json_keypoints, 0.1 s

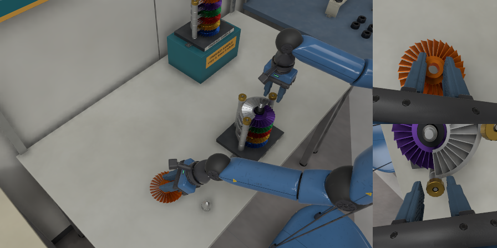R 491 -38 191, 0 0 -100, 100 10 0, 38. L 568 411 77, 61 35 -71, 50 -87 0, 29. Base. Camera 179 725 1004, 43 -45 -78, -73 -68 -1
{"right": {"points": [491.4, -37.5, 311.1, 462.8, -40.9, 191.1, 520.0, -35.2, 191.1]}, "left": {"points": [494.7, 368.9, 162.0, 580.5, 390.0, 77.2, 556.2, 432.0, 77.0]}, "base": [0.0, 0.0, 0.000]}

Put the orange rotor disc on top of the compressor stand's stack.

{"right": {"points": [491.4, -37.5, 310.8, 467.9, -54.4, 190.8, 515.2, -21.7, 190.8]}, "left": {"points": [494.8, 369.3, 162.6, 573.4, 402.6, 77.7, 563.4, 419.9, 77.6]}, "base": [0.1, -0.1, 0.000]}
